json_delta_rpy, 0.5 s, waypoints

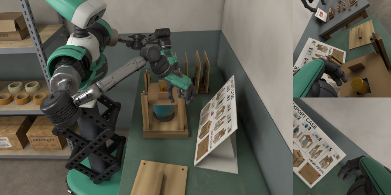R 486 -333 378, 0 0 -100, 100 0 0, 41, tips 15 19 124, 24 74 125, 6 74 126, -10 41 66, -21 40 59. L 432 22 277, -1 1 -100, -31 95 1, 27, tips 15 -26 124, 24 -68 125, 6 -68 125, -10 -41 63, -22 -39 57. Base. Camera 442 -1067 899, -9 82 -57, 100 7 -6

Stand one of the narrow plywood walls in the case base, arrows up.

{"right": {"position": {"x": 0.0, "y": -0.6, "z": 0.0}, "grip": 0.43, "thumb": {"thumb_x": 0.2, "thumb_y": 0.1, "thumb_z": 0.0}, "index": {"index_x": 0.3, "index_y": -0.2, "index_z": 0.3}, "middle": {"middle_x": -0.1, "middle_y": 0.1, "middle_z": 0.2}, "ring": {"ring_x": -0.2, "ring_y": 0.2, "ring_z": -0.7}, "little": {"little_x": 0.4, "little_y": 0.0, "little_z": 0.0}}, "left": {"position": {"x": 26.8, "y": 145.1, "z": 8.0}, "rotation": {"roll": -1.4, "pitch": -1.6, "yaw": 32.3}, "thumb": {"thumb_x": -0.3, "thumb_y": 0.6, "thumb_z": 0.0}, "index": {"index_x": 0.2, "index_y": -0.1, "index_z": 0.0}, "middle": {"middle_x": -0.5, "middle_y": 0.1, "middle_z": 0.0}, "ring": {"ring_x": 0.0, "ring_y": 0.5, "ring_z": 3.3}, "little": {"little_x": 0.5, "little_y": -0.1, "little_z": 2.9}}, "base": {"forward": 0.1, "left": 0.0, "turn_left": 0.0}}
